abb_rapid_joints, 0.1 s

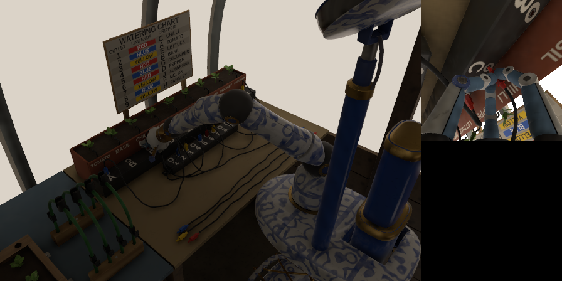R joints -52 47 -38 97 24 5 5, 680 196 85, 70 -4 -72, 72 9 69, 2, tips 0 1 140, 10 7 145, -12 4 146. Torso joints 489. Base. Camera -322 887 1037, 55 -57 -62, -73 -68 -1
MoveAbsJ [-51.6,47.1,-37.5,97.1,24.5,4.5,5.3], vmax, fine, tool0;
g_MoveTo 1.5;
Set_thumb [0.0,1.4,140.5];
Set_index [10.5,6.7,145.4];
Set_middle [-11.9,3.9,145.8];
Set_torso [489.0];
Set_base [0.0,0.0,0.0];

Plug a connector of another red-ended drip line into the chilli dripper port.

MoveAbsJ [-51.4,47.2,-37.3,97.2,24.5,4.3,5.3], vmax, fine, tool0;
g_MoveTo 1.6;
Set_thumb [0.0,6.6,137.1];
Set_index [-8.2,-4.4,132.3];
Set_middle [8.6,-5.1,132.2];
Set_base [-0.1,0.0,0.0];
